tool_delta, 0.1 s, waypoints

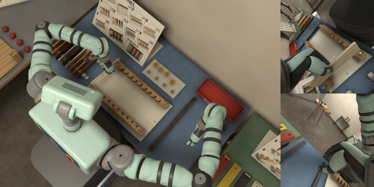R 309 1257 203, 0 100 0, -67 0 -75, 35, tips 13 15 104, 18 63 105, 3 63 106. L -113 1329 572, -24 95 21, -70 -32 63, 0, tips 13 -31 104, 13 -47 106, 5 -37 55. Base. Camera 2305, 5 95 32, 100 -5 0

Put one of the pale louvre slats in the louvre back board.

R500500500499500500501t501499500m500500500 L496450494480499500500t500493498i501507498m500500500 B501501500
